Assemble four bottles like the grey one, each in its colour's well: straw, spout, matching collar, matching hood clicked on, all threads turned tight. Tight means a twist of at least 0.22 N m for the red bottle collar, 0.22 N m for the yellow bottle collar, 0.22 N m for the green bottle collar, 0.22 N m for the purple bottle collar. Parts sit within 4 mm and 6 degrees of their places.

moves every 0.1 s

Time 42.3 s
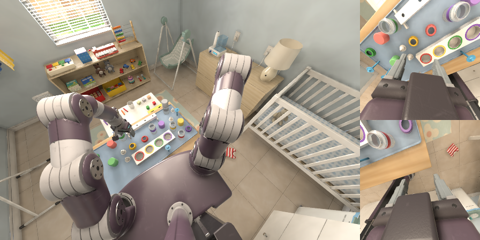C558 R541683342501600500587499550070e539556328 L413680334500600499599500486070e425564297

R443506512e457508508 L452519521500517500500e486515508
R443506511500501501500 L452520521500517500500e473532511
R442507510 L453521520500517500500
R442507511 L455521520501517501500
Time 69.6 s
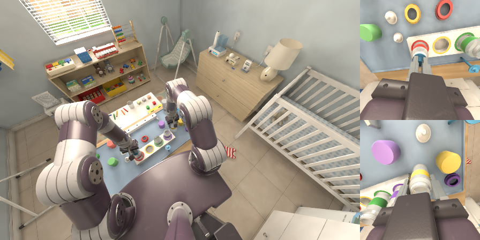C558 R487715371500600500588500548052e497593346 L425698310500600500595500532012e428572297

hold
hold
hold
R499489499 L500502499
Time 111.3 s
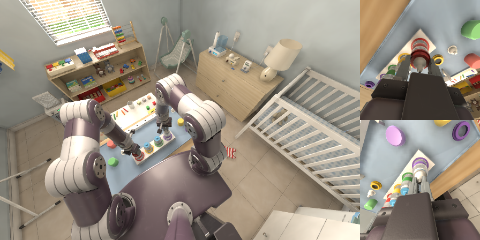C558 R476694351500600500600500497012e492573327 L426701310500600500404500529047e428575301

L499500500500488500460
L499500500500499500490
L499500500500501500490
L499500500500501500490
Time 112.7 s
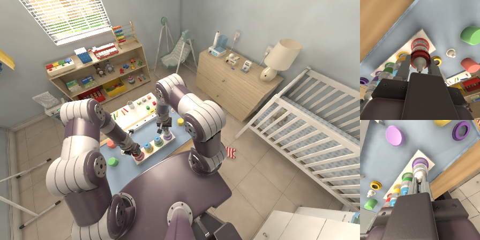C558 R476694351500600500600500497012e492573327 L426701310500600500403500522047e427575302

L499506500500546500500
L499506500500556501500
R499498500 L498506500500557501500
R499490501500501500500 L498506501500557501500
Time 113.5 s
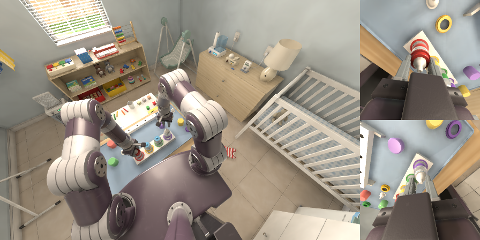C558 R477687358499600495598500478029e496570329 L426701310500600500528500596047e427575302

R507504543491531503500 L498506501500558500500
R508512547490533504500 L498506501500558501500
R508516546491534505500 L498506501500557501500
R507519545492534506500 L498506501500557501500
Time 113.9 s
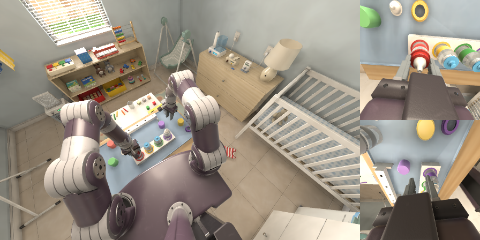C558 R482692377487598484576500435029e502580343 L426701310500600499590500544047e427575301

R507520546494534507500 L498506501501558500500
R507521547495535509500 L498506500500558500500
R507521547496535509500 L498506501499557501500
R507521547497534509500 L498506501499557501500
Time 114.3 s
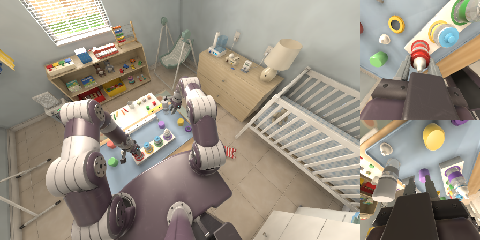C558 R485701396468594487535499406029e511596353 L426702309500600500593500463046e427575301

R507522547498534510500 L498506501500558501500
R507522546500533510500 L498506502500558501500
R507521543501531509500 L498506502500558501500
R505518533501524507500 L498506502500558501500
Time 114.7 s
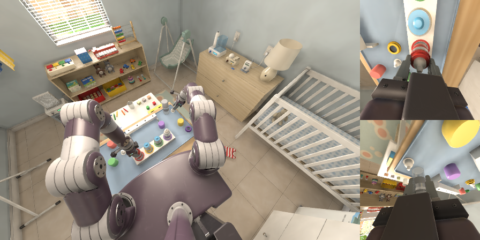C558 R489710414453588504490499401029e519613358 L426702310500600500535500406046e427575301

R503515522502516505500 L498506501500558501500
R500509510502508502500 L498506501500558501500
R499503503 L498506501500557501500
L498506501500557501500
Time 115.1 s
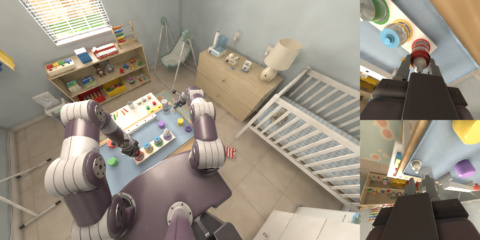C558 R490713418451587510480500402029e520620358 L425702310500600500455500411046e427576301

L499506501500554501500
R499500500 L499506501500535500500
L498505500500514500500
hold
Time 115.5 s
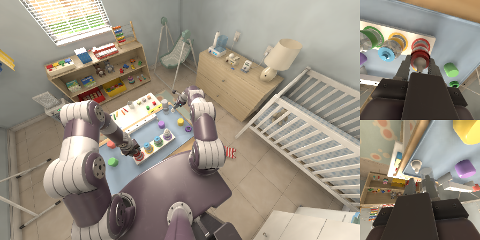C558 R490713418451587510480500402029e520620358 L426702310501600501423501436046e427576301

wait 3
L498503500
L499501500499500501514
hold
hold
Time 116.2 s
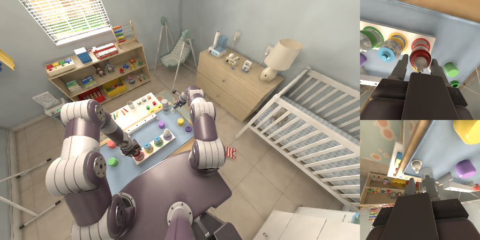C558 R490713418451587510480500402029e521619358 L426702310500600500423500436060e427576301

L499500499
L499499499501497500500
L499499498501480499500
L500499499500461499500
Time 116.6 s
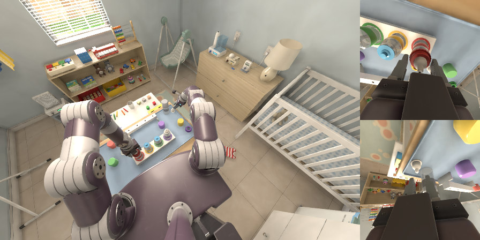C558 R490713418451587510480500402029e521619358 L426702310500600500431500428060e427576300

L500499499500452500500
L500500499500450500500
L500500499501450499500
L499500498500450499500
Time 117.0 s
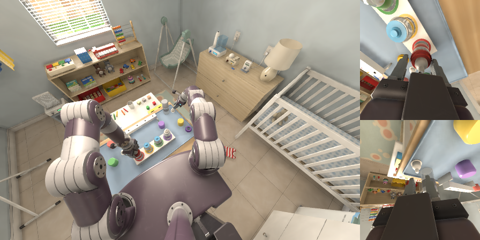C558 R490713418451587510480500402029e521619358 L426702310500600500496500400060e427575301

L499500498500450499500
L500500498500450500500
L500500499500450500500
L500500498500450499500
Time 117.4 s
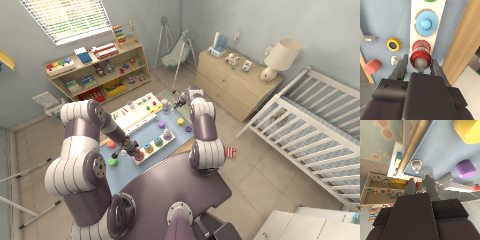C558 R490713418451587510480500402029e521619358 L426702310500600500564500423060e427575301

L500500499501450499500
L500500499500450500500
L500500499500451500500
L500500499500454499460
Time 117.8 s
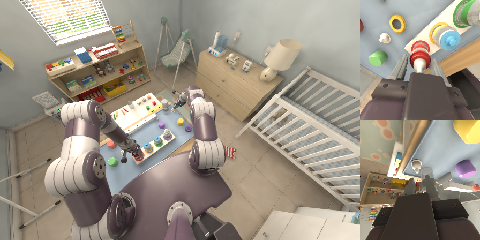C558 R490713418451587510480500402029e521619358 L426702310500600500599500486060e427576301

L499500499501471499460
L499500499501489500460
L499501499500499500490
L499501499500504500490
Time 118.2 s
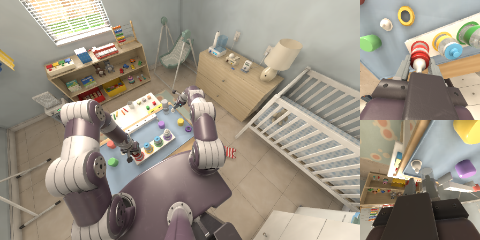C558 R490713418451587510480500402029e521620358 L426702310500600500599500513047e427575301

L499503499500523500490
L499506499500543500500
L499506499500553500500
L498506499499554501500
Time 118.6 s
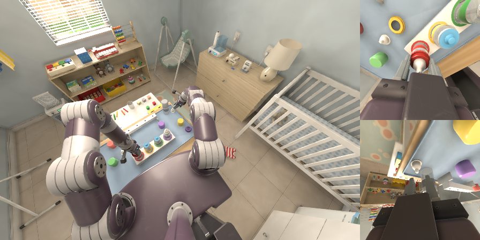C558 R489714418451587510480500402029e520620358 L426702310500600501594500465047e426576301

L498506500499555501500
L498506500500555501500
L497507500500556501500
L497508501500556501500
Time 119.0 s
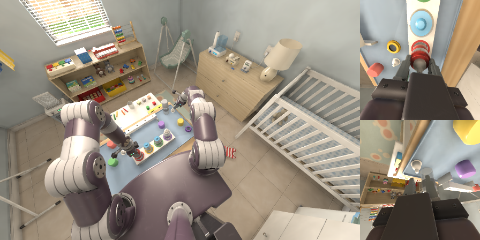C558 R489713418451587510480500402029e520620358 L426702310501600500541500409047e426576301

L497509501500555501500
L497510501500555501500
L497511502500555501500
L497512502500553501500
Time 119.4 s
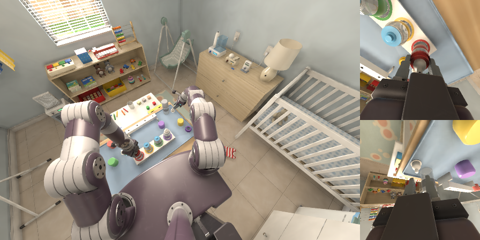C558 R489713418451587510480500402029e520620358 L425702310500600500466500406047e427576301

L498512502500540500500
L498511503500525500500
L498511504500512500500
hold
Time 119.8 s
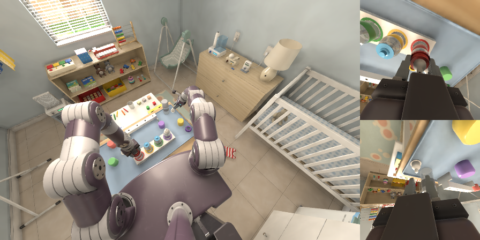C558 R490713418451587510480500402029e520620359 L426702310500600500434500425047e427576301

hold
L498512503500503499500
L498513503500504499500
L498513503500508500500
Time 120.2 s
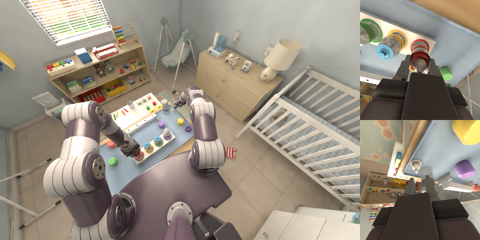C558 R489713418451587510480500402029e520620359 L425703310500600500432500427047e427576301

L498513504500513500500
L498513504500516499500
L498513504500516499500
L498513504500516499500
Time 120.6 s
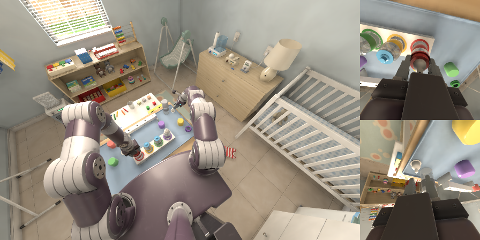C558 R489713418451587510480500402029e520620359 L425703310500600500420500440047e427577302

L498501501500495500500
hold
hold
hold
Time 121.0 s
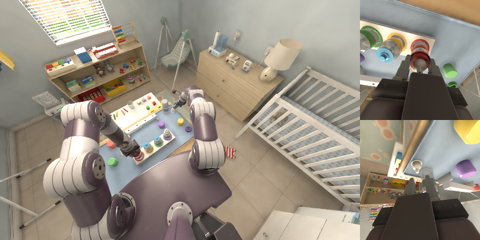C558 R490713418451587510480500402029e520619358 L426702309500600500425500434047e427576300

hold
R498504500500503500500
R497508502500506500500
R496512504500510500500
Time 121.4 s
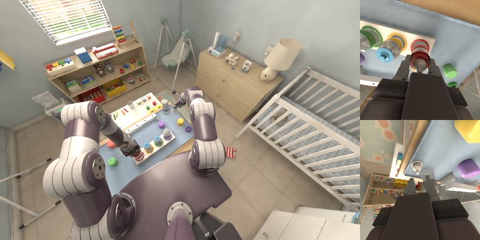C558 R489715419452587513474500403029e520621358 L426702309500600500425500434047e427576300

R494515506500512500500
R492519506500511500500
R491521506500508500500
R491519504500505500500
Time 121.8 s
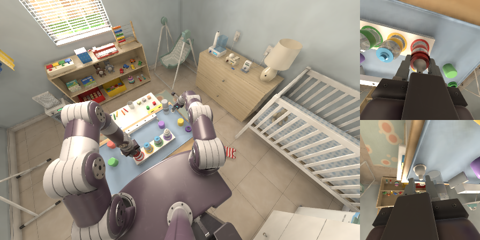C558 R486724421454587519461499408029e518628357 L426702309500600500424500434047e427576300

R492515502
R495508501
hold
hold
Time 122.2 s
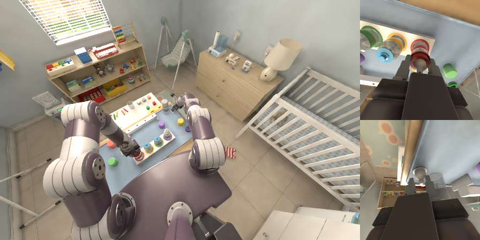C558 R484727422454587520460500408029e517634356 L426702309500600500424500434047e427576300

R499499500501500500481
hold
R499500499
hold
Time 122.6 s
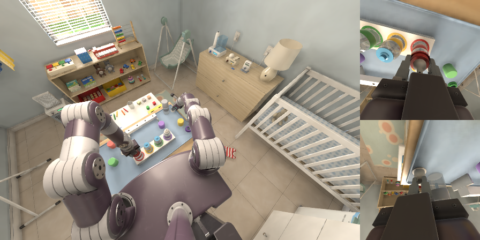C558 R484726422454586520460500408012e517634356 L426702309500600500424500434047e427576300

hold
hold
L499500499500500500500
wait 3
R500490499 L500500500500500500514
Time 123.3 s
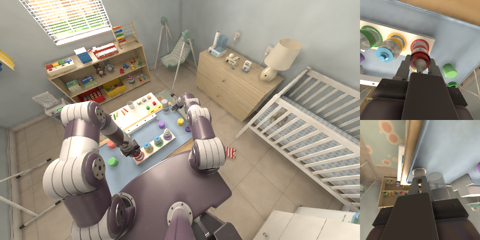C558 R485726422454586520460500408012e517634356 L426702309500600500425500434050e427576300

R500478499
R499463500 L499500499
R499456498 L499500498500501500500
R499468498
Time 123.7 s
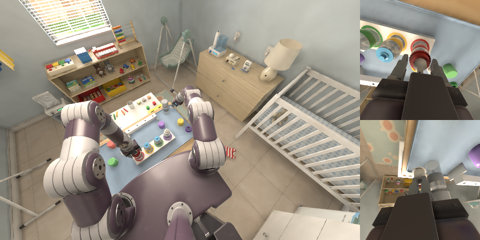C558 R485712422454586521460501408012e517619357 L426703309500600499424500435061e427576300

R499486498 L500499499500501500500
hold
L500500499
hold
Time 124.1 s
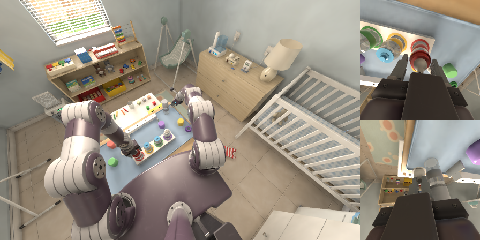C558 R484711422454586520460500408012e516615357 L426703309500600499424500435061e427576300

hold
hold
hold
hold
Le503501495
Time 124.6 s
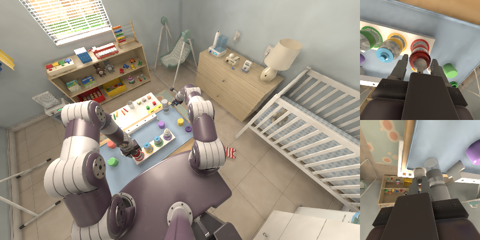C558 R484711422454586520460500408012e517615357 L426702309500600499424500435061e427576300

Le503501493
Le504502488
R500487499 L500495499
R500465499 L500486499
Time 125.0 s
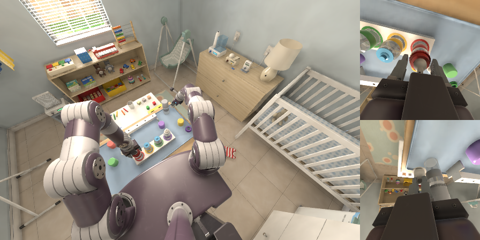C558 R484709422454586520460500408012e517614357 L426702309500600499424500435061e427575300

R499448497500497500500 L498476499
R498443492500492500500 L496467499500499500500
R495444485500485499500 L488469498500494500497
R492448476499478499500e500462492 L475479497500487500500e495492454
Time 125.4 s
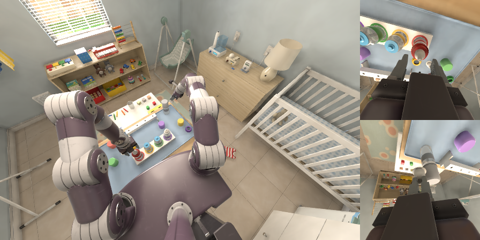C558 R484689419452587516470501405012e517595356 L424691309500600500426500433059e426565299

R488458464499472500500 L461492499500481499500
R485473451499470500500 L451503496498476498500e478517460
R483484446500471500500 L444511499497473497500
R482500441499471500500 L444518500497473496500
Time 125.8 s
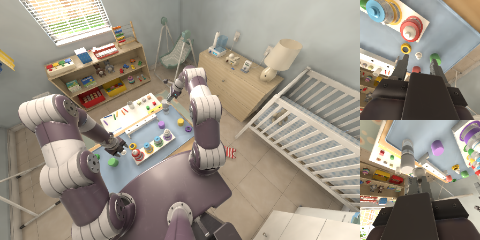C558 R479676405451587499505501400012e514582350 L409690309497600503446500416058e414566295

R483502442499471501500 L443517502499472496500
R483507441499470500500 L444520500501473499500
R483507441499470500500 L448519498500474501500
R484507442499471500500 L448518498500474501500
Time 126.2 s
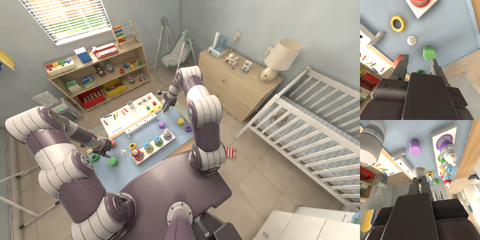C558 R471677379457587476549501413012e509578345 L384698309501600500486500401058e398575291

R485508442499471500500 L447519498500474501500
R485508442500471500500 L447519499500474501500
R485508443500471500500 L448519499500474501500
R486509445499472500500 L448519498500474501500
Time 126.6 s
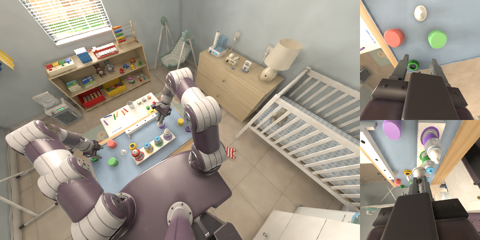C558 R465681356470587461580501440012e500576339 L363706310501600500523500403058e387588287

R489510454499476500500e476501491 L449520498500474501500
R492511468499483500500 L451521498500475501500
R495510482499490500500 L459520499500479502500
R498505492 L472519499500485502500
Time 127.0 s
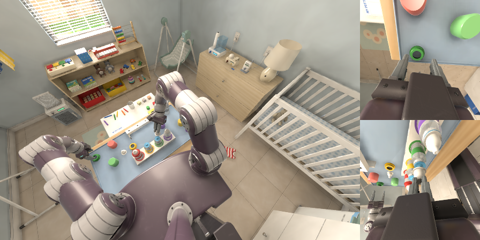C558 R462686342482587454593500463012e492578336 L344716310501600500555499416058e380606283

L484513500500491501500
L493506499500496501500
Le507512494
Le508509495
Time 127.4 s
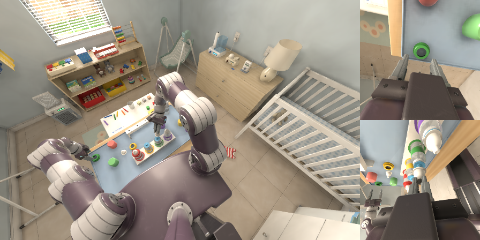C558 R461686341482587453593500463012e492578336 L339719310500600500562500421058e379612281

Le508509495
Le508510495
Le507510495
Le507510495
Le507510494
Le507510494
Le507510494
Le507510494
Le507510494
R501499499 Le507510494
Le507510494
